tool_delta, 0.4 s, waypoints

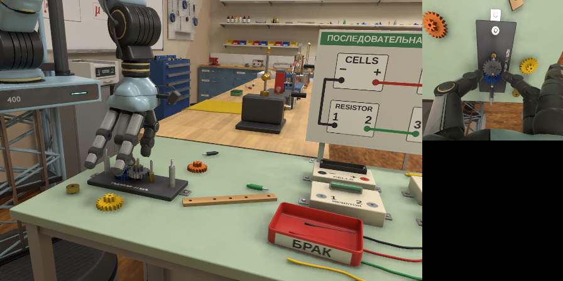R -162 246 689, -1 100 1, -33 0 -94, 40, tips 0 -33 176, 30 119 162, 0 31 178, -30 125 157. Camera 1148, 1 29 96, 100 -3 0

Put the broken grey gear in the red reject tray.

R500500524500500500500t500500500i500506494m500500500r500500500
